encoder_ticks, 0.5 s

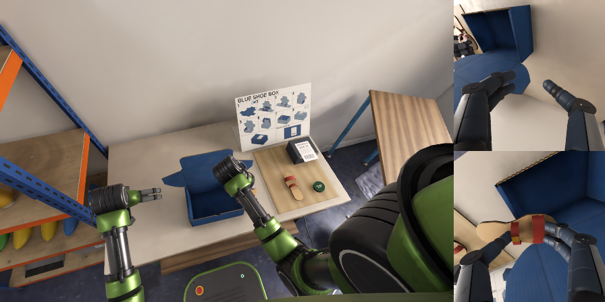R joints -18 -5 107 -33 -112 -57, 441 -163 152, 24 7 -97, 35 93 15, 47, tips 0 -34 145, 12 30 146, -12 29 146. L joints 1 -10 121 -9 -89 -93, 469 169 222, 30 -51 -80, 23 86 -46, 44, tips 0 31 145, 12 -30 146, -12 -30 146. Torso joints 759. Base. Head -16 56. Camera 100 -20 972, 54 -15 -83, -28 -96 0
1842,1994,3265,1671,770,1404,47,0,-34,145,12,30,146,-12,29,146,2054,1933,3429,1947,1040,989,44,0,31,145,12,-30,146,-12,-30,146,759,0,0,2048,1865,2685

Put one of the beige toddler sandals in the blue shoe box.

1706,2138,3008,1643,850,1371,32,0,-21,142,12,21,144,-12,19,144,2053,1931,3432,1947,1040,989,44,0,31,145,12,-30,146,-12,-30,147,758,0,0,2048,1866,2685
